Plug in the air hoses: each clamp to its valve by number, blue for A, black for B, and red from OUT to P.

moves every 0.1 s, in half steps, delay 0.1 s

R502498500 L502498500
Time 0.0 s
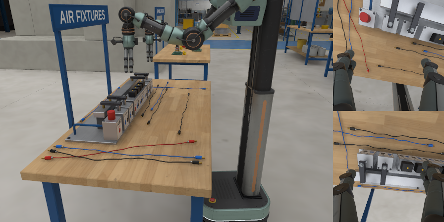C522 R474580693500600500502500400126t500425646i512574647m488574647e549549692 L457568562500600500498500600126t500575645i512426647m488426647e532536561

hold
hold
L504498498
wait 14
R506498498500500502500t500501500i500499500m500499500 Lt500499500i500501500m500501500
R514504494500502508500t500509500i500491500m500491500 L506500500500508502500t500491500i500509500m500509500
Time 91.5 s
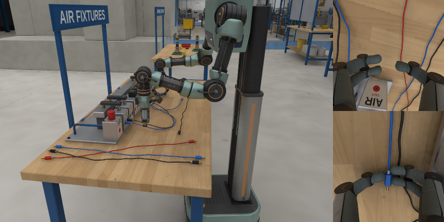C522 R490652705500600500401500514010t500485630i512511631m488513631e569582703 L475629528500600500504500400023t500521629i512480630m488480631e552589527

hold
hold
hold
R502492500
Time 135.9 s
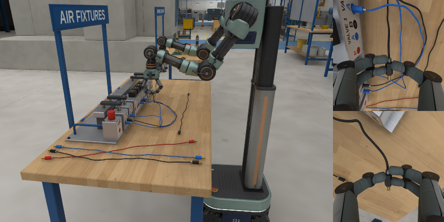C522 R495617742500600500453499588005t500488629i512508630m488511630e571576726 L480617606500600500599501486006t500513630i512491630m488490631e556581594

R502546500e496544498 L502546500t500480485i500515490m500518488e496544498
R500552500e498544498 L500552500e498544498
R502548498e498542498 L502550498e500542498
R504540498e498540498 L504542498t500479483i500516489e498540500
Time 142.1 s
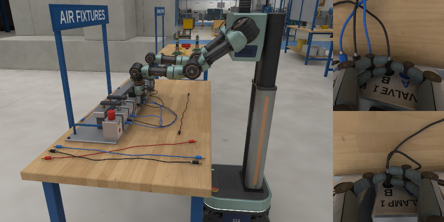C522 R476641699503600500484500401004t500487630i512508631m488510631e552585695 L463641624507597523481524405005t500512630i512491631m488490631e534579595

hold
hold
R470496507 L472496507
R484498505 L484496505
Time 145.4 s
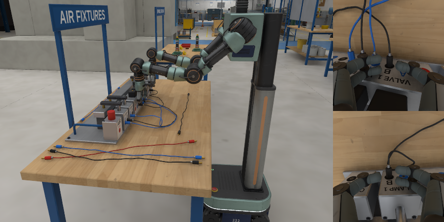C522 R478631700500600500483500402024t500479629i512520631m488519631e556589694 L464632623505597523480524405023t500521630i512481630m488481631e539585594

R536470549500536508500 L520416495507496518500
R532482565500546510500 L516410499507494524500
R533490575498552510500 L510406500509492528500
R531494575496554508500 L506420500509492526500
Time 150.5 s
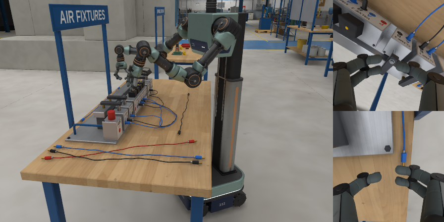C522 R416634752506600499402506519024t500479629i512520631m488519631e492581756 L451604589465592517526527407023t500521630i512481630m488481631e535593602

hold
hold
hold
hold
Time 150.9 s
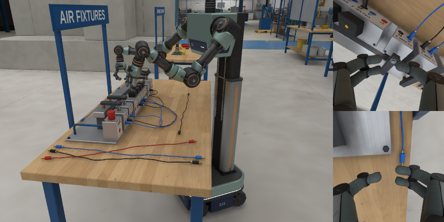C522 R415634753506600499402506519024t500479629i512520631m488519631e492581755 L450604590465592517526527407023t500521630i512481630m488481631e535592602

hold
R492498496
R482498493
R470496489
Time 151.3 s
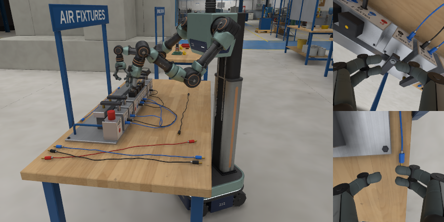C522 R414634752506600499402506519024t500479629i512520631m488519631e491581755 L450604590465592517526527407023t500521630i512481630m488481631e535592602

R462496487
R466496487
R476496491
R490496496
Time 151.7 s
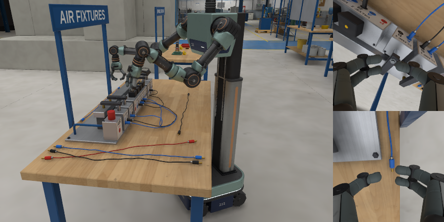C522 R407634750507600499402507519024t500479629i512520631m488519631e484577748 L450604589465592517526527407023t500521630i512481630m488481631e535592602

hold
hold
hold
R504510498500492504500
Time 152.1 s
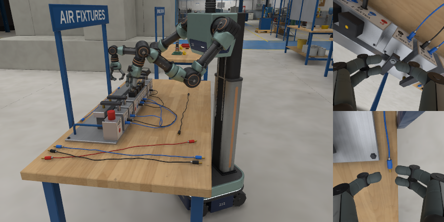C522 R406634750506600499402506519024t500479629i512520631m488519631e482575746 L450604590465592517526527407023t500521630i512481630m488481631e535592603

R502526498500482506500
R504548498500472506500
R504560498500466508500
R504562498500472508500
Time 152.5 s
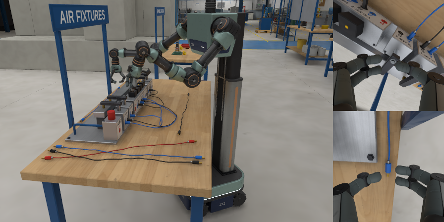C522 R406642750503600500400503504024t500479629i512520631m488519631e484577746 L450604589465592517526527407023t500521630i512481630m488481631e535592603

R504550498500482506500
R502532496
R502516498
R502504500500500500500
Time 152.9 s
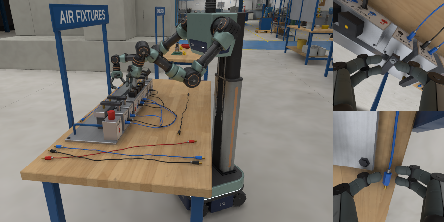C522 R406652749500600500400500493024t500479629i512520631m488519631e485580744 L450604589465592517526527407023t500521630i512481630m488481631e535592603

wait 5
R504496500
hold
hold
hold
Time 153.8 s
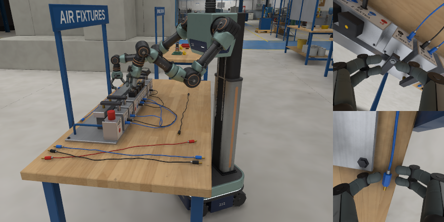C522 R406652750500600500400500493024t500479629i512520631m488519631e484580744 L450604589465592517526527407023t500521630i512481630m488481631e535592603

Rt500505500i500495500m500495500
R502496500
Ri500495500m500495500
Rt500503500i500495500m500495500
Rt500503500i500495500m500495500
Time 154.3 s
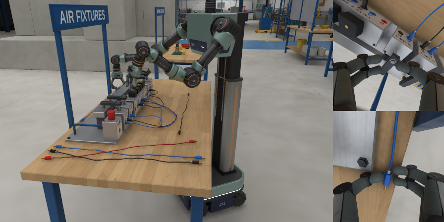C522 R406652750500600500400500493014t500483629i512515631m488515631e484579744 L450604589465592517526527407023t500521630i512481630m488481631e535592603

Rt500503500i500495500m500495500
Rt500499500i500499500m500495500
Rt500504497i500496498m500496498
Rt500514490i500489493m500489493
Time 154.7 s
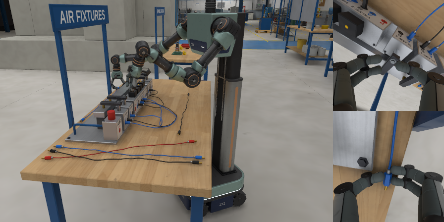C522 R406652750500600500400500493010t500484630i512512631m488510631e484579744 L450604589465592517526527407023t500521630i512481630m488481631e535592603

Rt500523483i500482488m500483488
Rt500522483i500482488m500482487
Rt500524482i500481489m500480487
Rt500524481i500481488m500479486
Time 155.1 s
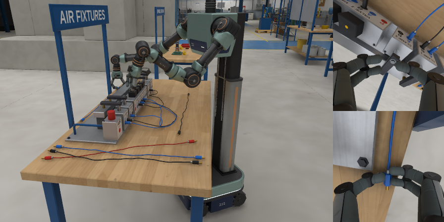C522 R406652750500600500400500493006t500487629i512509629m488510630e484579744 L450604589465592517526527407023t500521630i512481630m488481631e535592603

hold
hold
hold
hold
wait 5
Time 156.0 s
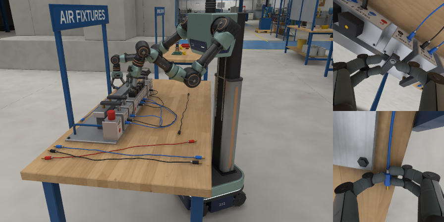C522 R406652750500600500400500493005t500487629i512508630m488510630e484579744 L450604589465592517526527407023t500521630i512481630m488481631e535592603

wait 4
R504492500
R504484500
R504474504
R508466512
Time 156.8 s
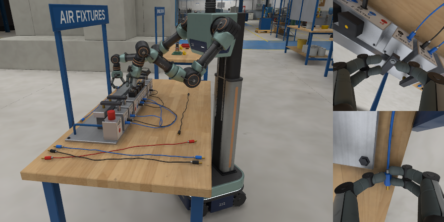C522 R406650750500600500400500493005t500487629i512508630m488510630e485580744 L450604589465592517526527407023t500521630i512481630m488481631e535592603

R515470527
R524480545
R530490559
R536496565
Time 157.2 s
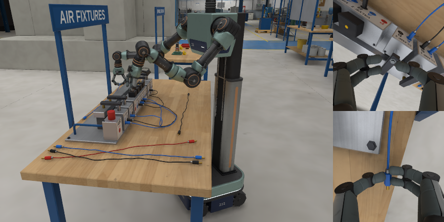C522 R409646757500600500400500493005t500487630i512508630m488510630e488580750 L450604589465592517526527407023t500521630i512481630m488481631e535592603

R542496563
R548496558
R550496552t500524479i500482488
R548498548
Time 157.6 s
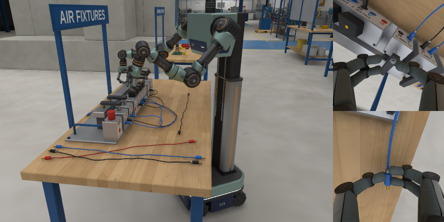C522 R417646770500600500400500493005t500487629i512508630m488510630e496580762 L450604590465592517526527407023t500521630i512481630m488481631e535592602

R537498537
R527498525
R514496511
hold
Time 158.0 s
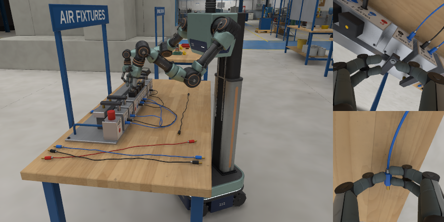C522 R424646777500600500400500493005t500487629i512508630m488510631e503578771 L450604590465592517526527407023t500521630i512481630m488481631e535592602

hold
hold
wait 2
B500503496
B500508488
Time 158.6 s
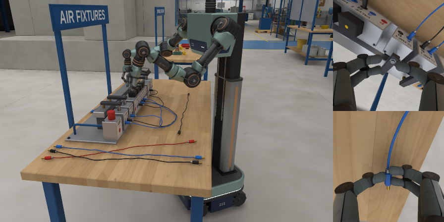C522 R424646777500600500400500493005t500487629i512508630m488510631e503577772 L450604589465592517526527407023t500521630i512481630m488481631e535592602

B501515478
B502522468
B502529458
R504496496 B502535449
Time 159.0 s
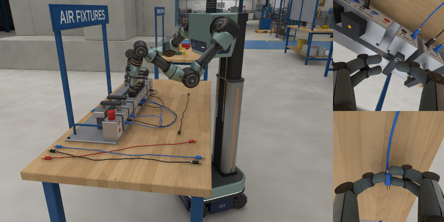C522 R432646781500600500400500498005t500487629i512508630m488510631e511577771 L447604592466592519521527406023t500521630i512481630m488481631e532592600

B503540441
B505545433
B505548428
B506552423
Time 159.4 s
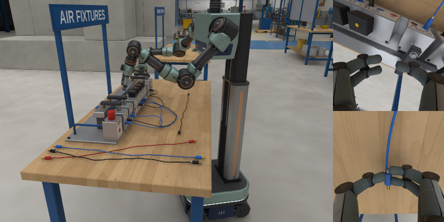C522 R456646788500600500401500515005t500487629i512508630m488510631e532577765 L440604599470592524505527404023t500521630i512481630m488481631e525592593

B506554420
B506556417
B506557415
B506555417
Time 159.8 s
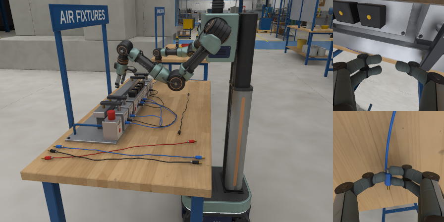C522 R491646792500600500407500537005t500487629i512508630m488510631e559578752 L432604612476592531483527405023t500521630i512481630m488481631e513592586

Rm500478484 B506554418
B506553421
B506551425
B505547429
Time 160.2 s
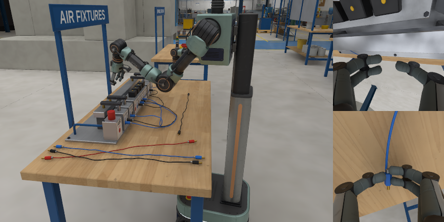C522 R526646787500600500419500558005t500487629i512508630m488510631e583578732 L427604626484592535461527412023t500521630i512481630m488481631e499592582

B504542437
B503538443
B502532452
B502525463
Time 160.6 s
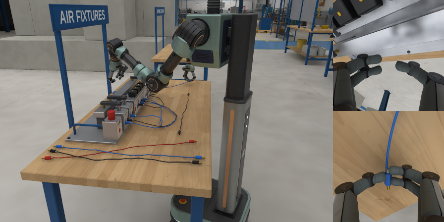C522 R553646777500600500431500573005t500487629i512508630m488510631e599577712 L425604638491592538445527421023t500521630i512481630m488481631e488592581

B501519472
B501512482
B500505491
B495498498
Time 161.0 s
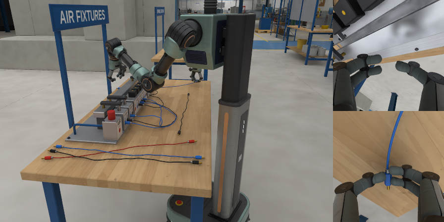C522 R565646771500600500438500578005t500487629i512508630m488510631e605577702 L424604643495592539438527426023t500521630i512481630m488481631e483592581

B486491501
B475484501
B465478500
B457473500
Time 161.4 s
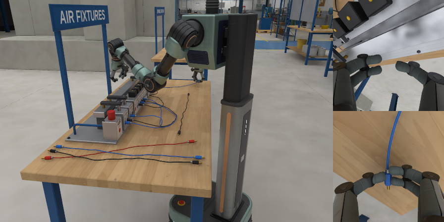C522 R570646771500600500438500578005t500487629i512508630m488510631e612577702 L429605643495592538438527426023t500521630i512481630m488481631e489592581

B450468500
B446466500
B444465500
B444465500
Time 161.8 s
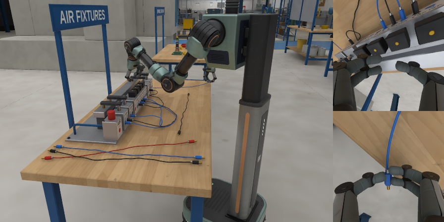C522 R595646769500600500438500579005t500487629i512508630m488510631e635577700 L454604642495592539438527427023t500521630i512481630m488481631e512592580

B446466500
B451469500
B458473500
Ri500483489 B465477499
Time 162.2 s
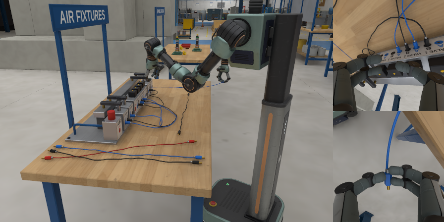C522 R622646767499600500438500578005t500487629i512508630m488510631e661577699 L481604640494592539438527427023t500521630i512481630m488481631e538592578

B474483500
B485491500
hold
hold
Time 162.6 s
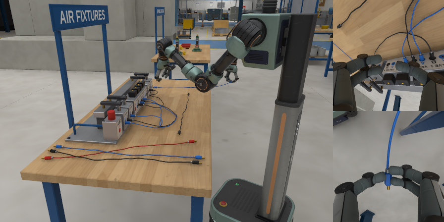C522 R636646767499600500438500579005t500487629i512508630m488510631e675578698 L495604640494592539438527426023t500521630i512481630m488481631e552592577

hold
hold
hold
hold
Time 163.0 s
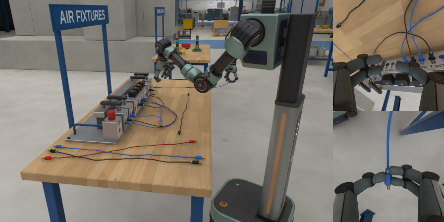C522 R634646767500600500438500579005t500487629i512508631m488510631e675578698 L494605640495592539438527426023t500521630i512481630m488481631e552592577

hold
hold
hold
hold
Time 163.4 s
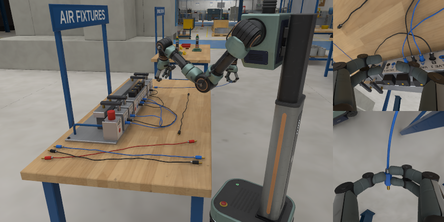C522 R635646767500600500438500579005t500487629i512508631m488510631e675577698 L495604640495592539438527427023t500521630i512481630m488481631e552592577

hold
hold
hold
hold
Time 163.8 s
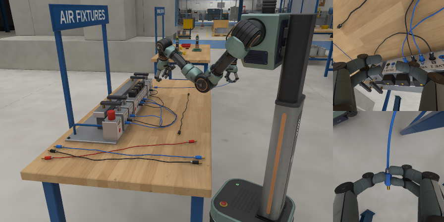C522 R635646767500600500438500579005t500487629i512508631m488510631e675577698 L495604640495592539438527427023t500521630i512481630m488481631e552592577

hold
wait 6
R500496494 B501499500
hold
R502498492 B502498499
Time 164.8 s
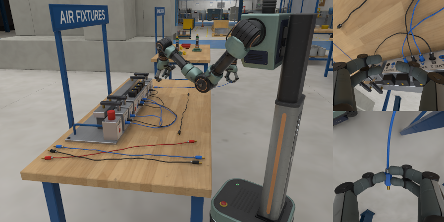C522 R635646766500600500438500579005t500487629i512508631m488510631e675578698 L495604640495592539438527427023t500521630i512481630m488481631e552592577

R502498492 B502498499
R502496490 B503497499
R500496488 B504497499
R500496486 B504496499
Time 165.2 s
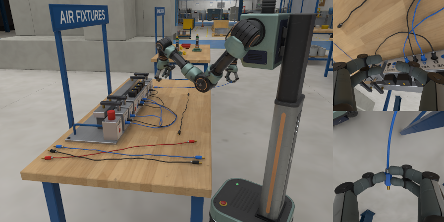C522 R635646767500600500438500579005t500487629i512508631m488510631e677577699 L495604642495592539438527427023t500521630i512481630m488481631e552592579

R500498486 B504496499
R501496484500498500500 B505496499
R503496482 B506495499
R499496482 B506494499
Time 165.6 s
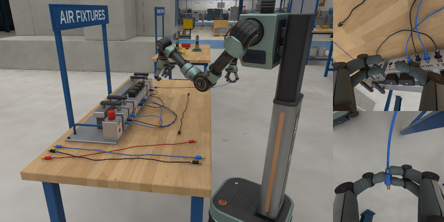C522 R636646766500600500438500578005t500487629i512508631m488510631e679577700 L494604645495592539437527427023t500521630i512481630m488481631e552592581

R499498480 B506494498
R501498478 B507494498
R501498478 B508494498
R499496478 B508493498
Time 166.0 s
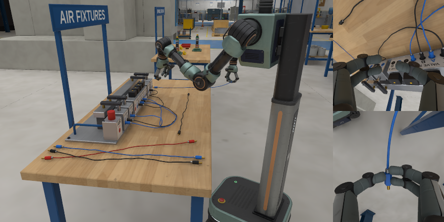C522 R635646766500600500438500579005t500487629i512508631m488510631e683577702 L494604649495592539437527427023t500521630i512481630m488481631e551592585

R499496476500498500500 B508492498
R499496474 B509492498
R501498472 B510491498
R501498472 B510491497
